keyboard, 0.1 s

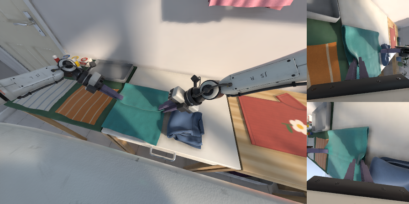R 50 454 282, -54 81 22, 78 59 -21, 19. L -186 451 351, 72 69 -10, 67 -72 -18, 9. Base. Head 14 54. Camera 1283, 0 81 58, 100 0 0

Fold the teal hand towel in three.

R> r1 L> r1 z10
